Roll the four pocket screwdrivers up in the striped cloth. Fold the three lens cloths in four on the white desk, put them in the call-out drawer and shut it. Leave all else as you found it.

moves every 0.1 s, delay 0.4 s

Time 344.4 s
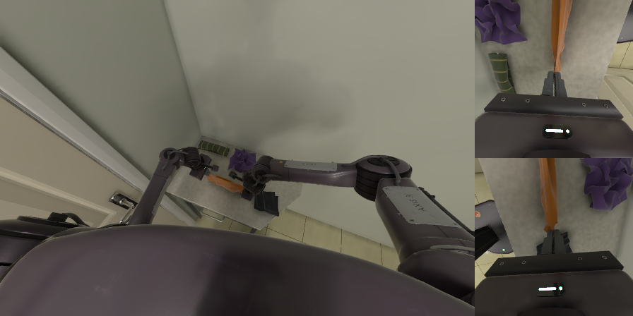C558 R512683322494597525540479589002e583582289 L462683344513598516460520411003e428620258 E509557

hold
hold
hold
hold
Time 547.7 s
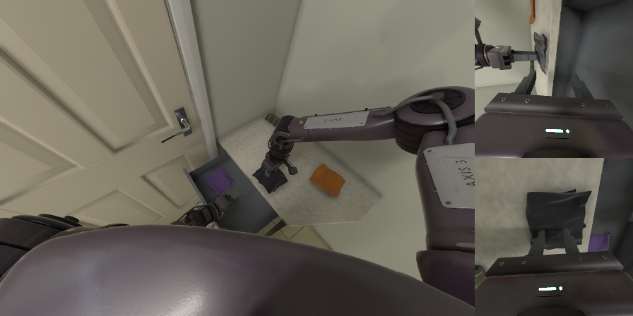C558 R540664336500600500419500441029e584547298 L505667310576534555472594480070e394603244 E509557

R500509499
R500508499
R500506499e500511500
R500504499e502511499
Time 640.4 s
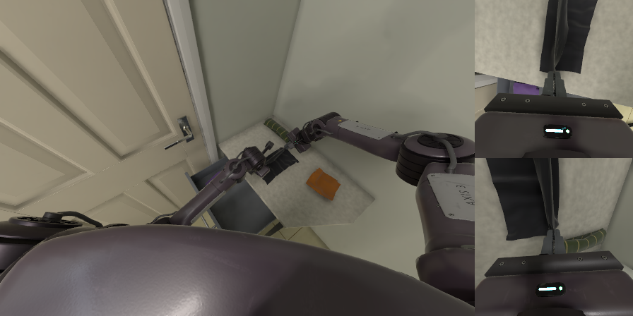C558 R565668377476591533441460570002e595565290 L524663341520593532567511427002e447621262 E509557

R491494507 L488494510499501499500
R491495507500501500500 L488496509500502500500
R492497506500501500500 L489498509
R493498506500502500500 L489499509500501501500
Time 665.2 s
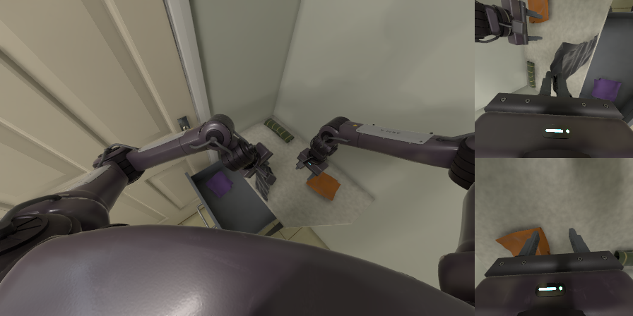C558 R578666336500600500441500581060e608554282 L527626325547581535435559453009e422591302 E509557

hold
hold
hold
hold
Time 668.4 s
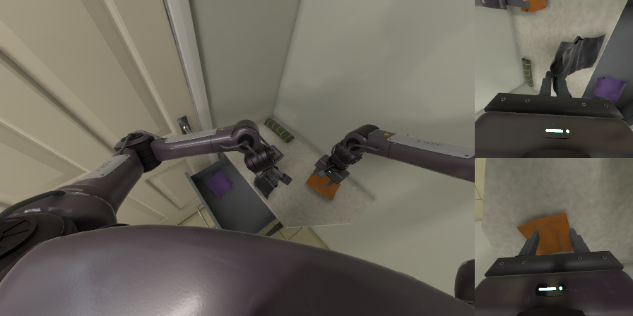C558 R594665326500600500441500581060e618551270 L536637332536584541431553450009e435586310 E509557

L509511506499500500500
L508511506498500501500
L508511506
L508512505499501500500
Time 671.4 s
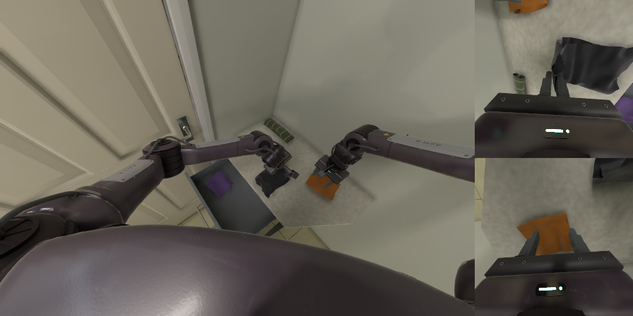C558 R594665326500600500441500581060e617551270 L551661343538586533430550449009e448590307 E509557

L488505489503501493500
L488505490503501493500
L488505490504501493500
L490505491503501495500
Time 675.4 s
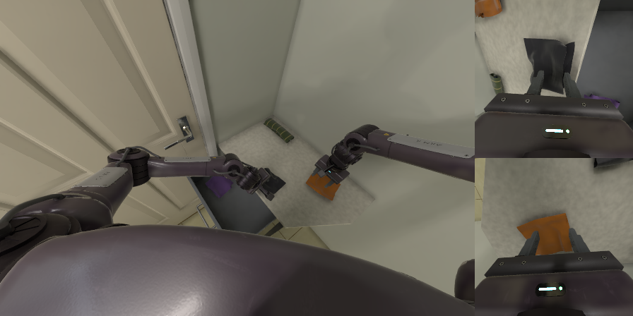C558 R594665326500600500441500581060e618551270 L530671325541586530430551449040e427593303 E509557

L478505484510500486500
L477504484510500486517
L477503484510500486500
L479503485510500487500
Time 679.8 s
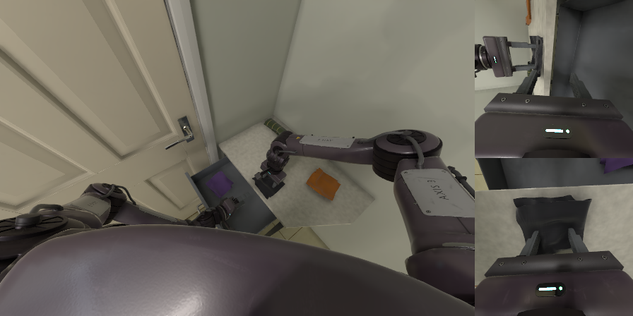C558 R540681332500600500438501579057e586567294 L511683312576534555472594480066e409604281 E509557

R489501491500501500500
R488500490
R489500490500501501500
R493501494
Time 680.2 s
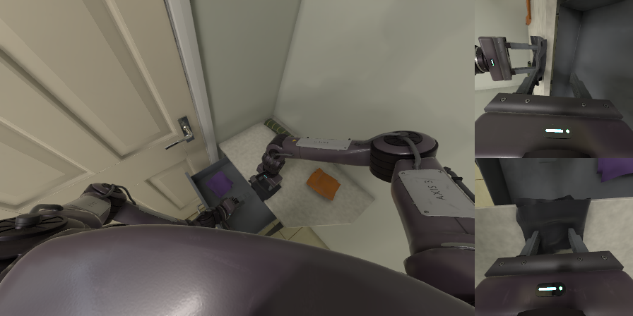C558 R535681328500600500440500580057e585568295 L511683312576534555472594480066e409604281 E509557

hold
R499500498
hold
hold
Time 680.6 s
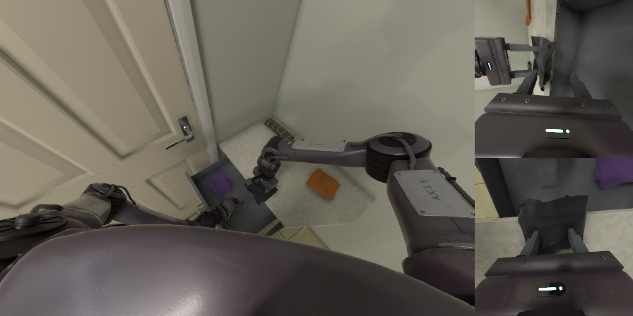C558 R530681325500600500441500581057e584569295 L511683312576534555472594480066e409604281 E509557

hold
L501500499
L502500499
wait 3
L507499504
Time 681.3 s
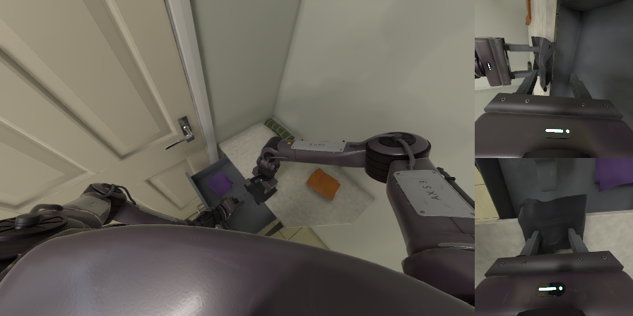C558 R530681325500600500441500581057e584569295 L512683312576534555472594480066e410604281 E509557

L514499509
L518500512
L517500512
L516500511
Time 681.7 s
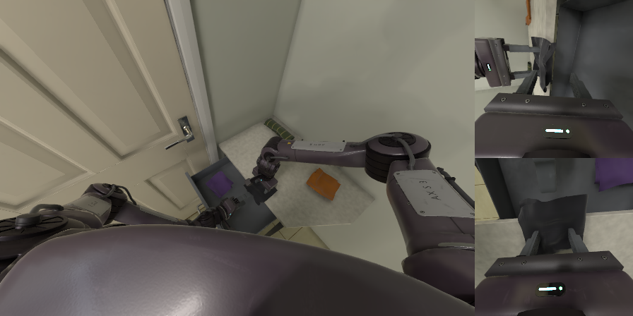C558 R530681325500600500441500581057e584569295 L512683312576534555472594480066e410604281 E509557

L515500510
L512499507
L508499504
L505499503
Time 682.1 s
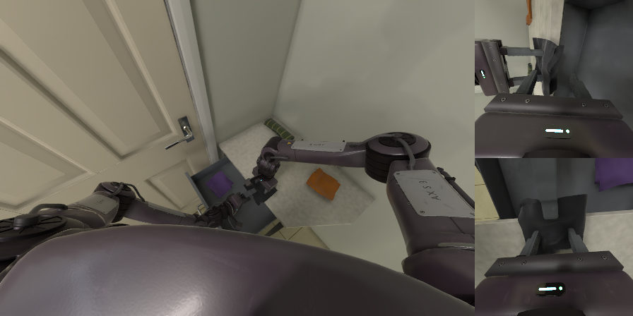C558 R530681325500600500441500581057e583569295 L519683317576534555472594480066e414605283 E509557

L504499503500499500490
L502498501
L500498499500500500483
L498499498
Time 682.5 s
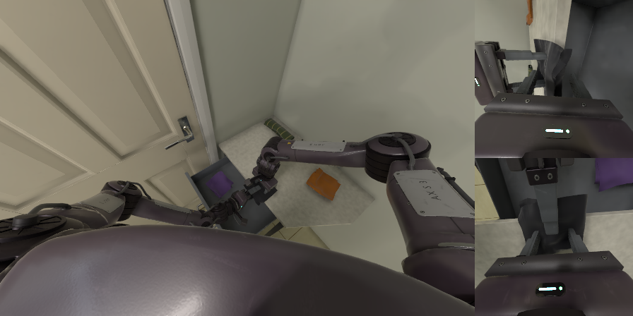C558 R530681325500600500441500581057e583569295 L524683321576534555472594480066e418606284 E509557

L498499498500500500477
L499499498
L499498498500500500493
L499498498
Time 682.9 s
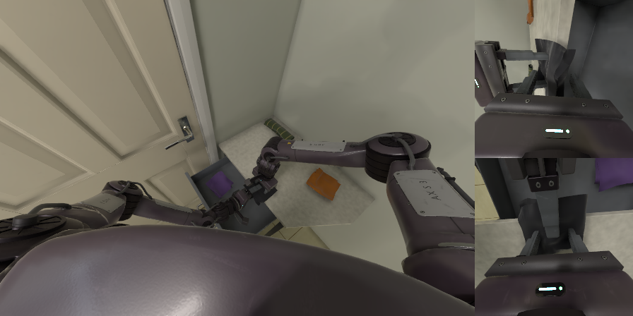C558 R530681325500600500441500581057e583569295 L525682321576534555472594480065e419606284 E509557

L499499498500500500493
L499499498
L499498498500500500494
L499498499
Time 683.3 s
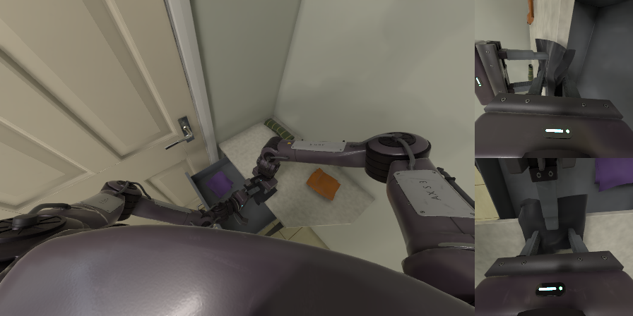C558 R530681325500600500441500581057e584569295 L524682321576534555472594480037e418606284 E509557

L499499499501500500493
L499499498
L499499498500500500493e500498504
L498498498
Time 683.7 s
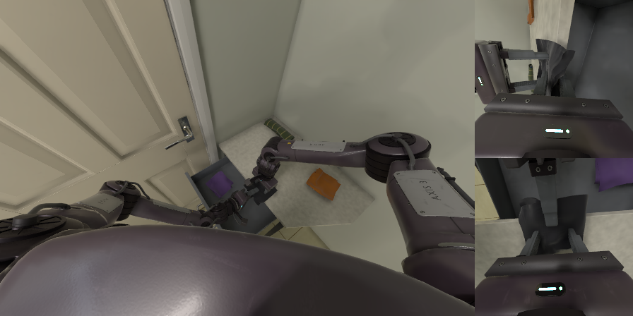C558 R530681325500600500441500581057e584569295 L524682320576534555472594480024e417606284 E509557

L499498498500500500497
L499499498
L499500498500500500495
L499499497
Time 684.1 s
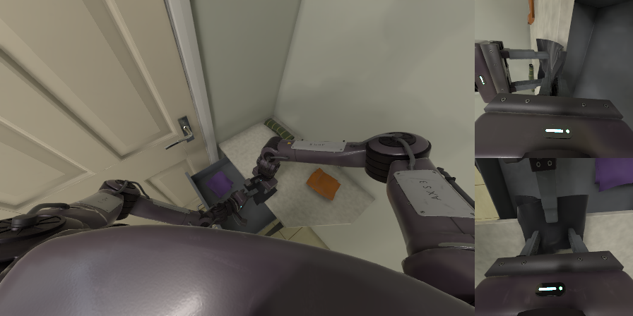C558 R530680325500600500441500581057e584569295 L523681320576534556472594480010e417605285 E509557

L498500497
hold
hold
hold
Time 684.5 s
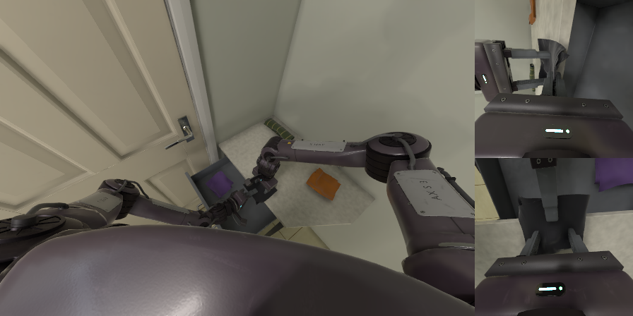C558 R530680325500600500441500581057e584569295 L523680320576533556473594480004e417605285 E509557

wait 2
R501497500
R501494500e499494502
R501492500
R502489500500501500500 L499500498500501501500
R512482500500504500500 L497497497498500504500
R522475502500508500500 L495493496495500507500
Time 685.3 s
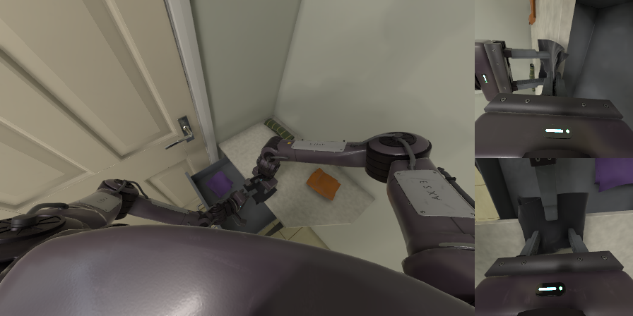C558 R530680325500600500441500581057e584569295 L523680319576534556473594480004e416605285 E509557

R527472503500509500500 L495490495494500507500
R527473503500509500500 L495489495495500507500
R528484501500512500500 L493488495495500508500
R528496500500515500500 L491488494494500508500
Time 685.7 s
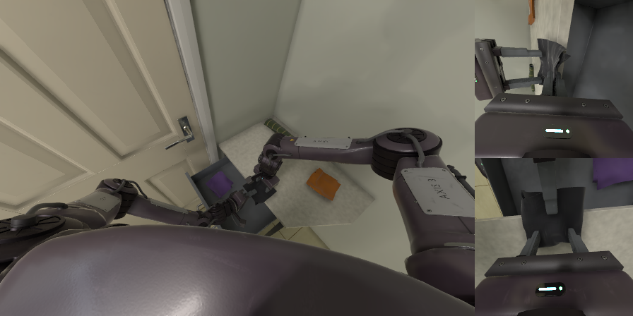C558 R532675325500600500443500582057e587566294 L522680319575536555471593479004e415604285 E509557

R529502499500517500500 L490489494494500508500
R530502500500517500500 L490489494494500509500
R530501500500516500500 L490490494494500509500
R530501499500516500500e513499489 L490491495493500508500
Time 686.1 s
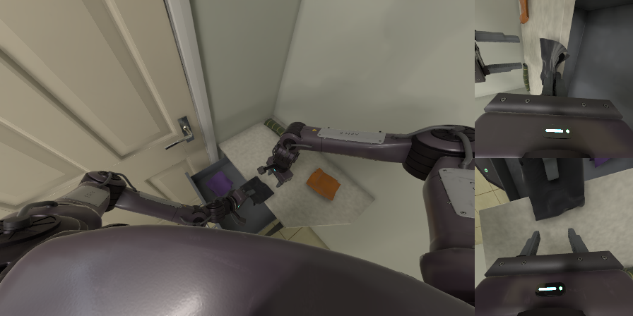C558 R544665327500600500457500590057e598560290 L519676317570549551460587471003e409598288 E509557

R529501499500517500500e512496490 L487496498492500509500
R529501500500517500500e511498490 L484502501492501511500
R529501500500516500500e511502488 L483505502492501511500
R529501499500516499500e511502487 L484506502492500511500
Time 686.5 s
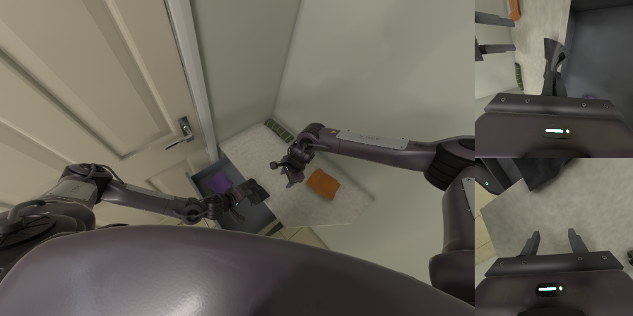C558 R557666327500600500481500598057e606560283 L514671314563563546449578463003e403591290 E509557

R529501499500516499500e509501489 L490509505493500510500
R529501500500516500500e508502490 L497511510494500509500
R530501500500517500500e508500490 L500513511494500509500
R530501499500517500500 L500513511493500509500
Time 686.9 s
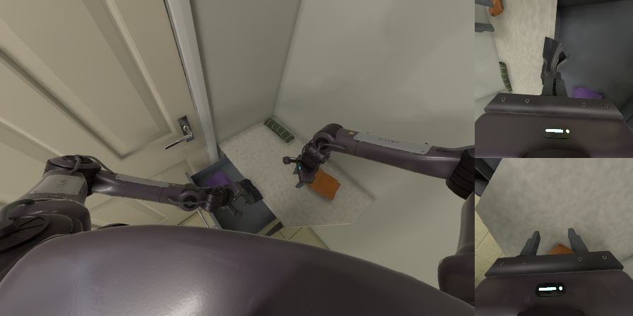C558 R570666327499600500507500600057e612559278 L508671315553576538438565455003e400585292 E509557

R529501500500516500500 L500512511493500509500
R528501499500516500500 L500512511494500508500
R529501499500516500500 L500512511494500508500
R529501500500516500500 L500511510494500508500
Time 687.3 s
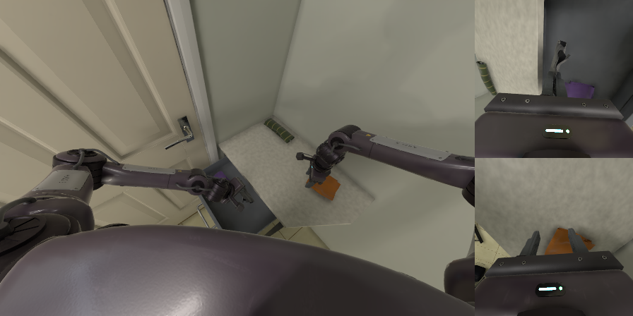C558 R583667327500600500532500595057e616559272 L505676319541586530430551450003e405585297 E509557

R529501500500517500500 L502509507496500506500
R526500499501515499500 L503508503498500504500
R515499498501509499500 L503508502498500503500
R504499499 L503507502498500503500
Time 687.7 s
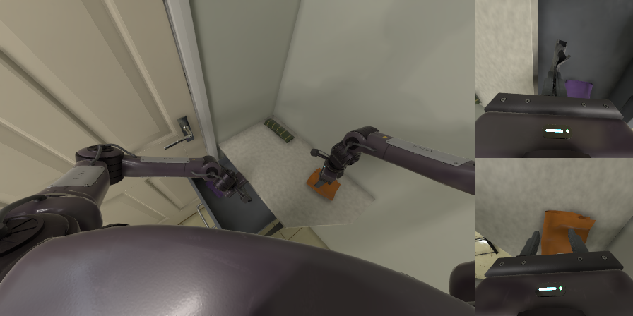C558 R596668327500600500554501584057e619560268 L505682324529593521424536445003e414587301 E509557

L501504501
hold
hold
hold
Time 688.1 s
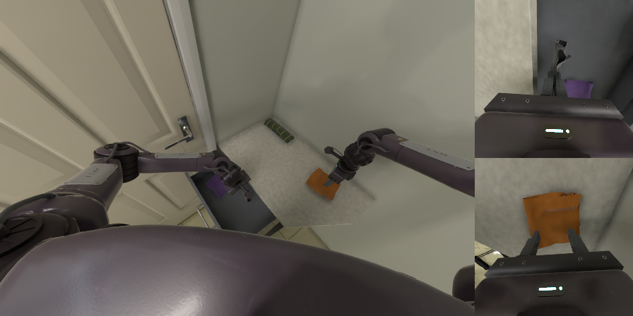C558 R607668327500600500571500571057e620560264 L507686327522596516422528444003e421589304 E509557

hold
hold
hold
L498500500
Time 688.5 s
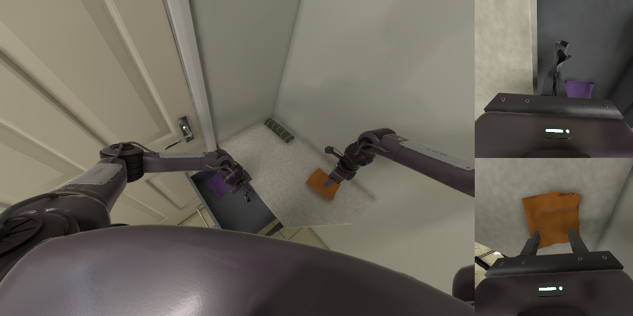C558 R607669327500600500571500571057e620560264 L507687327521597515422526443003e424590304 E509557

hold
hold
hold
hold
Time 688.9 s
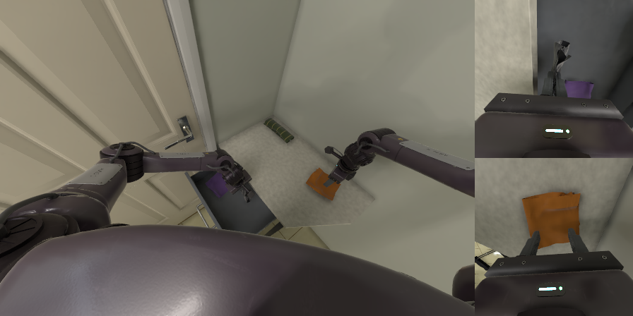C558 R607669327500600500571500571057e620560264 L507687327521597515422526443003e424590304 E509557

hold
hold
hold
hold
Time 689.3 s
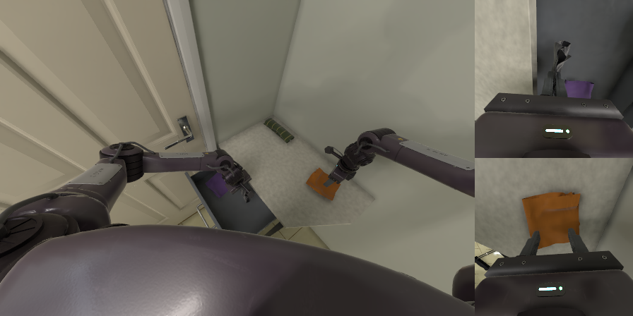C558 R607669327500600500571500571057e620560264 L507687327521597515422526443003e423590304 E509557

hold
hold
L499500499
L500505499e505499502
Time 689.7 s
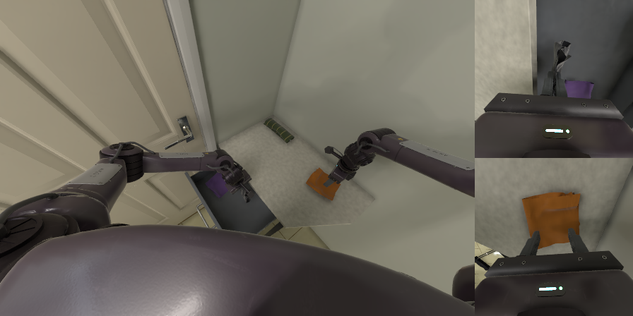C558 R607669327500600500571500571057e620560264 L507687327521597515422526443003e423590304 E509557

L500511500
L500513500
L499513500
L496510497
L493506494
L491504493499500501500
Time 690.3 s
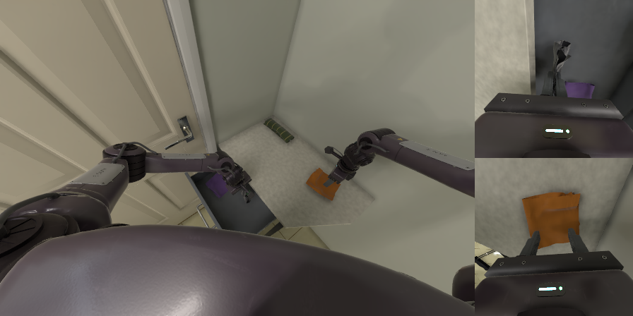C558 R607669327500600500571500571057e620561265 L507691328521597515422526443003e425590304 E509557

L491503494
L491503494
L491504494
L492505494500500501500
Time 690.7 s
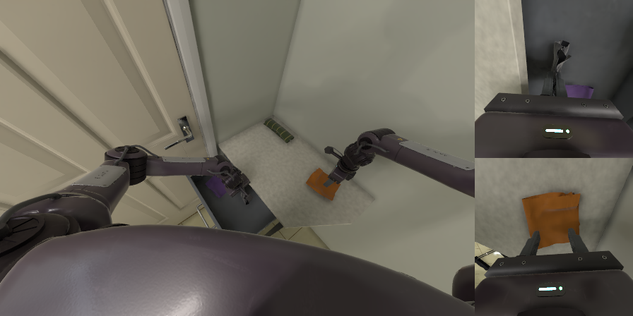C558 R607669327500600500571500571057e620561265 L506695326521597515422526443003e425592303 E509557

L492507494499500502500
L492507494
L492507494499500501500
L491507494499500501500
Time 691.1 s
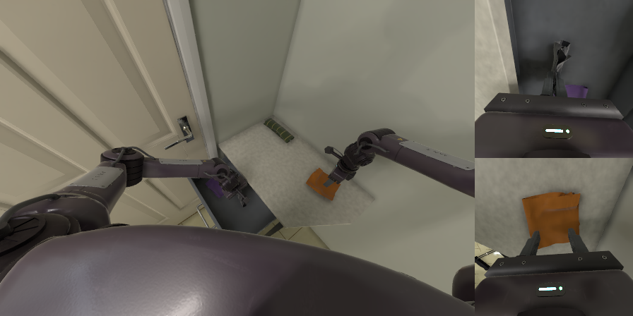C558 R607669327500600500571500571057e620561265 L502697324520597515422525443003e423592302 E509557

L491507494499500501500
L492507494499500501500
L494508495499500501500
L494509495499500501500
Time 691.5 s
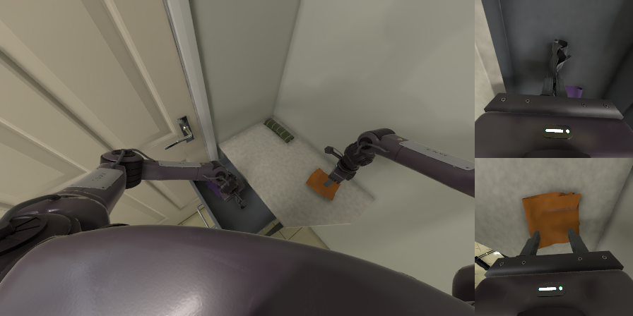C558 R607669327500600500571500571057e620561265 L499700321518598513421522443003e422593301 E509557

L494509495499500502500
L493508495
L493508495499500501500
L493509496499500501500
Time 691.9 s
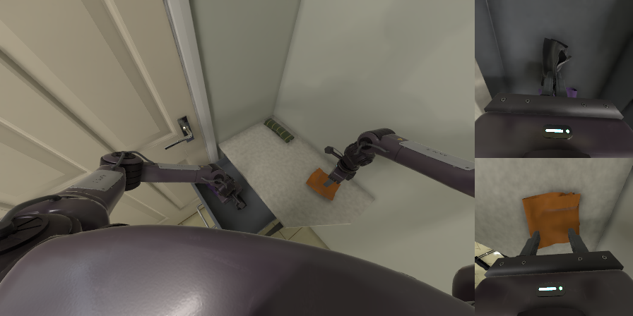C558 R607669327500600500571500571057e620561265 L496704319516598512421520442003e421594300 E509557

L495508496
L496507496500500501500
L496508497499500502500
L495508497
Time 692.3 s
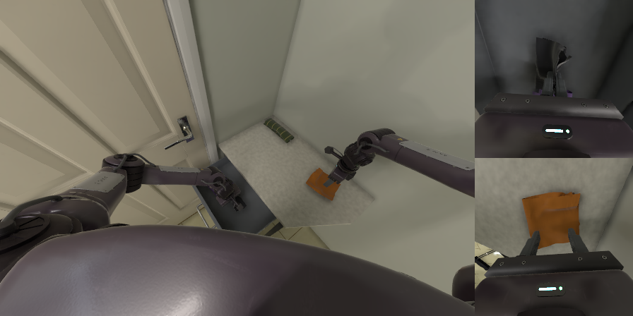C558 R607669327500600500571500571057e620561265 L494708318514599510420517442003e422595299 E509557

L496507497499500501500
L497504498
hold
hold
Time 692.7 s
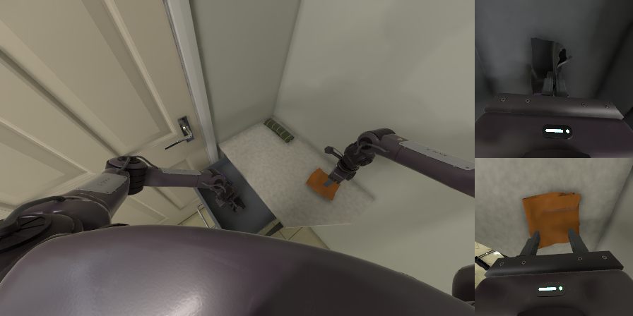C558 R607669327500600500571500571057e620561265 L492712316512599509420515442003e423597298 E509557

L497499498500500500513
L495499496500500500531
L494499496
L495499496
hold
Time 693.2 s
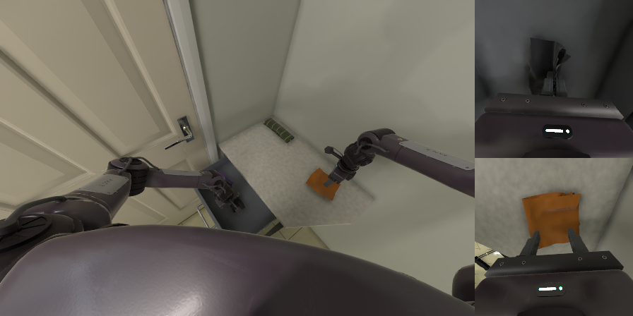C558 R607669327500600500571500571057e620561265 L491713316511599508420514442003e424598298 E509557

L499499499
L498495499
L497492498
L497491498
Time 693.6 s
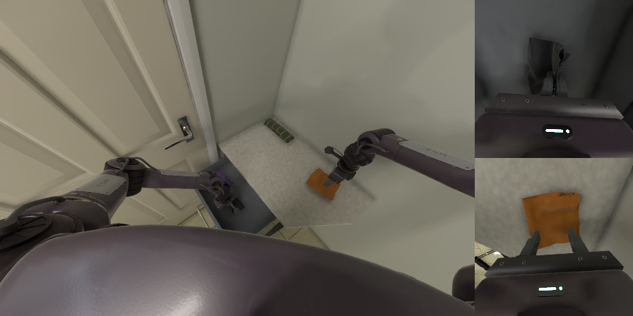C558 R607669327500600500571500571057e620561265 L490713315511599508420514442012e422597298 E509557

L497490498
L497489497
L495489497
L495488497
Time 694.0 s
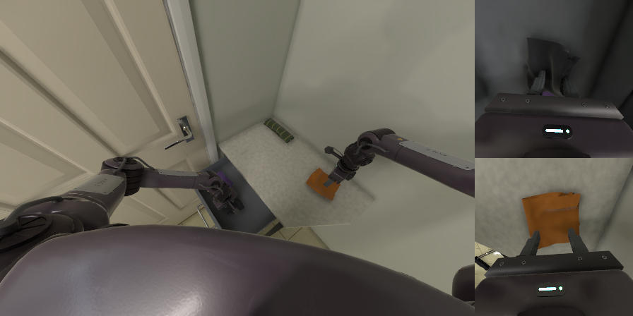C558 R607669327500600500571500571057e620561265 L489712314511599508420514442034e420596298 E509557

L496487497e493492503
L500480499502500498500e490489503
L503472501503500495500e485487501
L504468503504500494500
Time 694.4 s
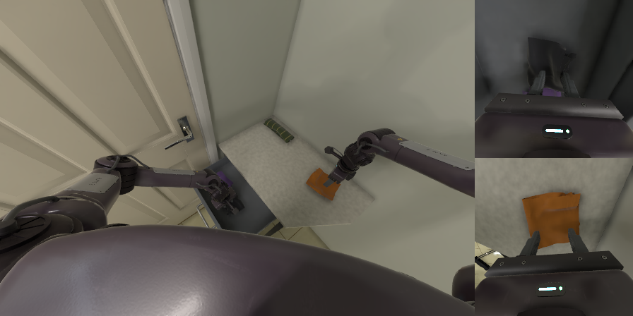C558 R607669327500600500571500571057e620561265 L488707313511599508420514442034e417594298 E509557

L504470503504500495500
L503481502
L501494500501500499500
hold
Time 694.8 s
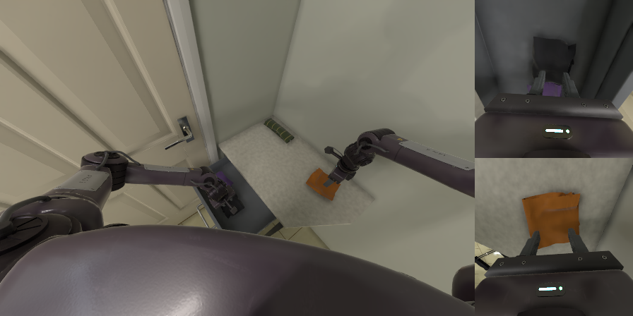C558 R607669327500600500571500571057e620561265 L488698313515598511420518442034e412590298 E509557

L499500499
R499500499 L500499499500500499505
R500508498 L506496496504500495500
R500516497 L512492492507500490510
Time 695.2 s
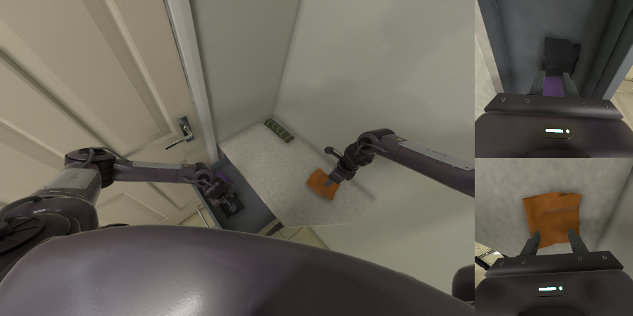C558 R607669327500600500571500571057e620561265 L489690314519597515421524443034e408587298 E509557

R500520497 L514490489508500488500
R501519497500500500500 L514490490509500488505
R500514498 L514490490509500488500
R500508499 L515489491509500487505
